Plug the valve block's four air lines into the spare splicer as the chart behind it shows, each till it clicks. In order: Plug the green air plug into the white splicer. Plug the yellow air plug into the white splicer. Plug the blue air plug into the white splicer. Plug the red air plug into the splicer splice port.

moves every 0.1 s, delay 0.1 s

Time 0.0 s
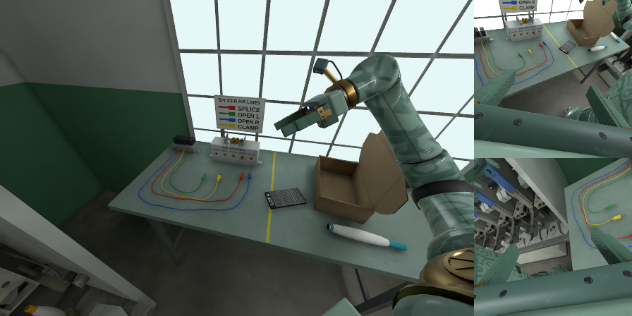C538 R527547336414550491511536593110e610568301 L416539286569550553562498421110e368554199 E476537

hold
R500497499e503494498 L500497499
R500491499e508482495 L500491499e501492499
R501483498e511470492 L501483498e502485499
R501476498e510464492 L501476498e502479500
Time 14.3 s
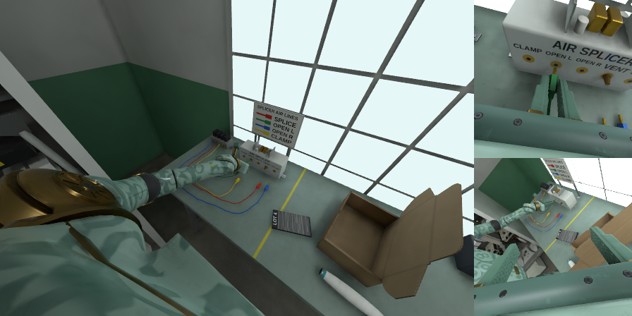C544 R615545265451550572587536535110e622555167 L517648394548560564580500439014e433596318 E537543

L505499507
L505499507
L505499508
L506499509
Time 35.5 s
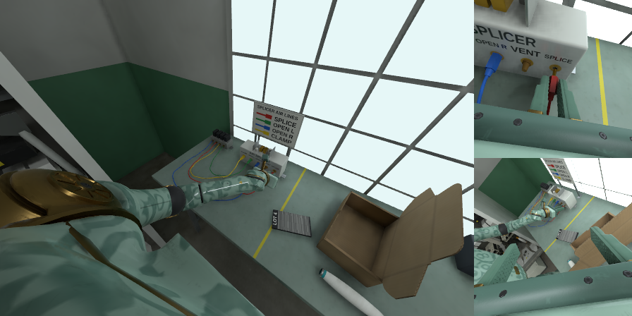C544 R615545265451550572587536535110e622555167 L545647375549559564579500439014e452603313 E537543

L507500509
L507500510500500500500
L508500511
hold
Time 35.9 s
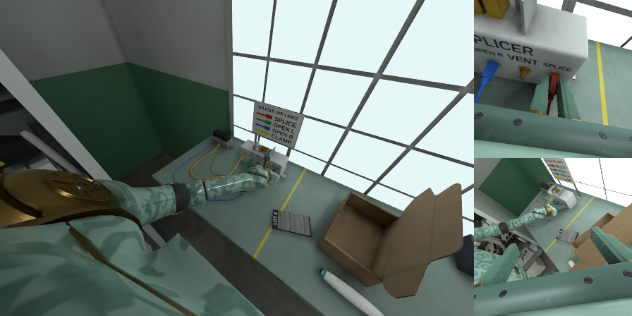C544 R615545265451550572587536535110e622555167 L548647378549560563579500439014e456602315 E537543

hold
hold
L501500503
L498499499e496504495
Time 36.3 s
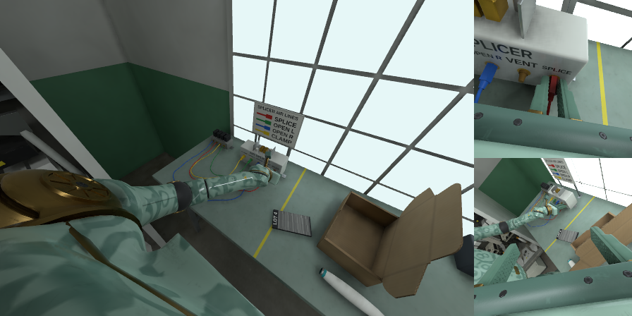C544 R615545265451550572587536535110e622555167 L548647378549560563579500439014e456602315 E537543

L498499498
hold
L499499498
hold
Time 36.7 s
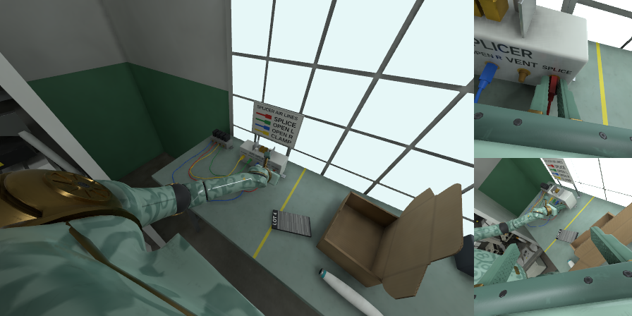C544 R615545265451550572587536535110e622555167 L547647377549559564579500439014e455603313 E537543

L499499498500500500513
L499499499
hold
L500500500
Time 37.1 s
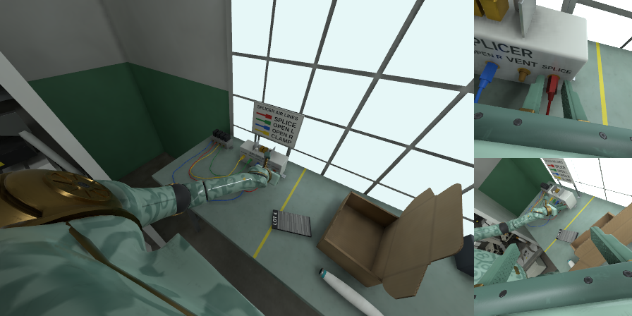C544 R615545265451550572587536535110e622555167 L547647377549559564579500439027e455603313 E537543

hold
hold
hold
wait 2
L493491492
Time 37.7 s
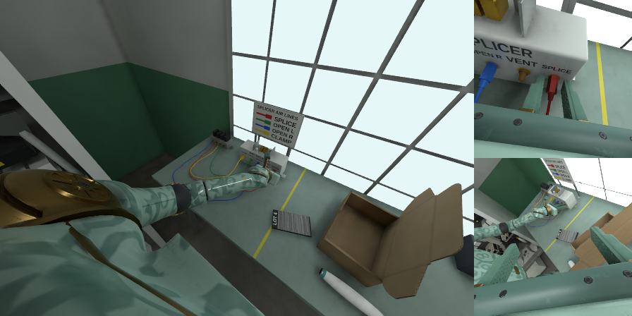C544 R615545265451550572587536535110e622555167 L548647377549559564579500439027e455603313 E537543

L486481484500500500506
L477472478
L470467475501500499513
L465467476
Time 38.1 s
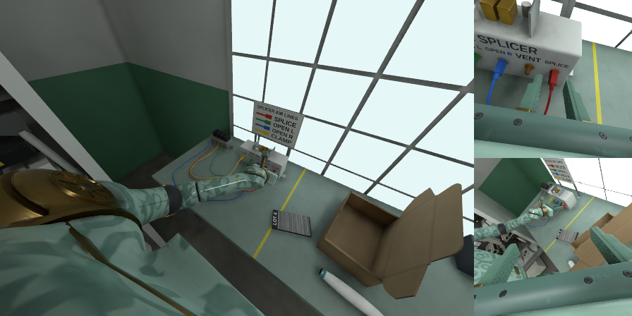C544 R615545265451550572587536535110e622555167 L542641372549559564579500439033e447603312 E537543

L464470479501500499505
L470476484
L479484489501500500500
L489491495
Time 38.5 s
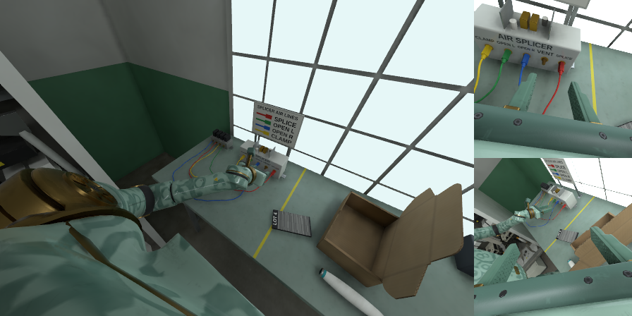C544 R615545265451550572587536535110e622555167 L527627362550558564579500439050e428600310 E537543

hold
hold
hold
hold
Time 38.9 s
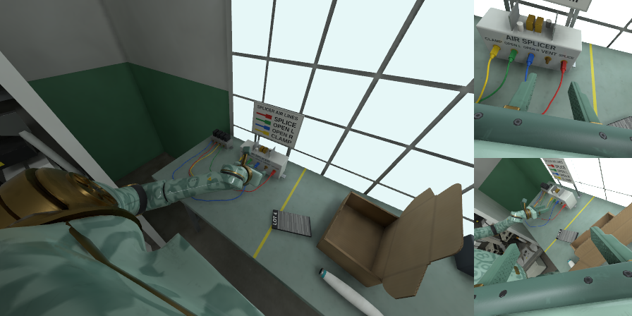C544 R615545265451550572587536535110e622555167 L525626361550558565579500439050e427600310 E537543

hold
hold
hold
hold
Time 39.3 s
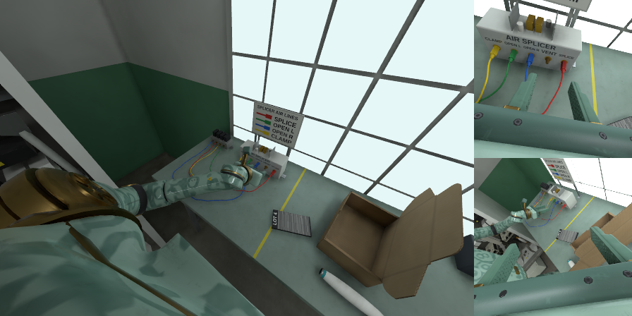C544 R615545265451550572587536535110e622555167 L525626361550558565579500439050e427600310 E537543

hold
hold
hold
hold
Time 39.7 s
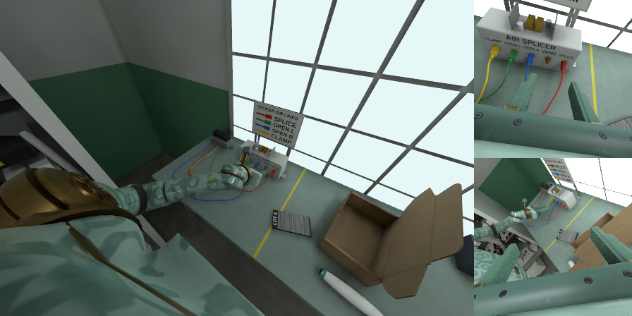C544 R615545265451550572587536535110e622555167 L525626361550558565579500439050e427600310 E537543

done
